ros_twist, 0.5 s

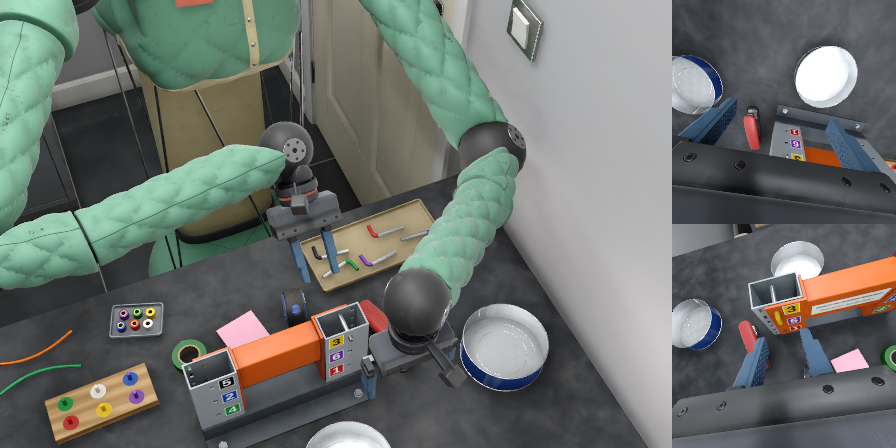R 642 -7 1018, 67 -1 -74, -1 -100 0, 40. L 882 36 1047, 0 0 -100, 0 -100 0, 110. Camera 1394 -290 2230, -55 23 -80, 39 92 0

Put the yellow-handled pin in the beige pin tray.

right_twist: {linear: {x: -0.003, y: 0.018, z: -0.016}, angular: {x: -0.01, y: -0.09, z: 0.00}}
right_gripper: {position: 0.040}
left_twist: {linear: {x: 0.000, y: 0.001, z: 0.000}, angular: {x: 0.00, y: 0.00, z: 0.00}}
left_gripper: {position: 0.110}
